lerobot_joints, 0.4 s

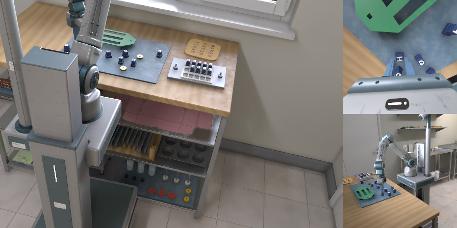R joints 9 38 42 104 -32 51 -97, 528 189 62, 0 0 -100, -57 -82 0, 25. Torso joints 499. Base. Camera -948 -418 971, 76 5 -65, 17 -98 11
{"j1.pos": 9.0, "j2.pos": 38.2, "j3.pos": 42.2, "j4.pos": 103.5, "j5.pos": -32.4, "j6.pos": 51.1, "j7.pos": -97.1, "grip.pos": 23, "t1.pos": 498.7, "forward.pos": 0.0, "left.pos": 0.0, "turn_left.pos": 0.0}

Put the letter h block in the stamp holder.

{"j1.pos": 8.0, "j2.pos": 40.2, "j3.pos": 40.8, "j4.pos": 103.8, "j5.pos": -34.1, "j6.pos": 49.0, "j7.pos": -96.5, "grip.pos": 23, "t1.pos": 498.7, "forward.pos": 0.0, "left.pos": 0.0, "turn_left.pos": 0.0}
